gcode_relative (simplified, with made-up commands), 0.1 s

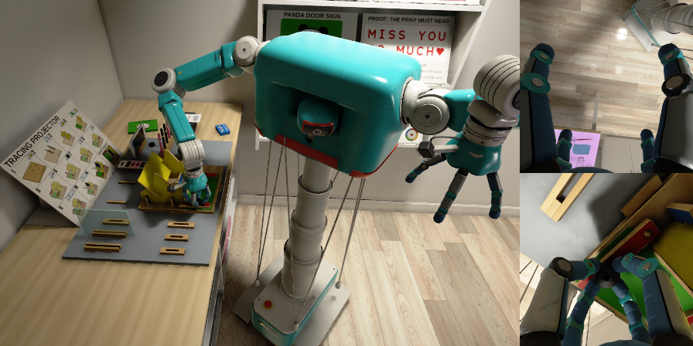R 316 -290 60, 0 -1 -100, -81 -59 0, 21, tips 0 -17 123, 18 0 123, 0 18 123, -17 0 123. L 265 390 464, 0 0 -100, 0 -100 0, 126, tips 0 73 123, 73 0 123, 0 -73 123, -73 0 123. Base. Camera 829 377 862, -61 -47 -63, -62 78 2

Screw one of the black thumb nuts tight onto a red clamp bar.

T1 G91 G1 X-0.2 Y0.5 Z-0.8 A0.0 B0.0 C0.0 S6.6
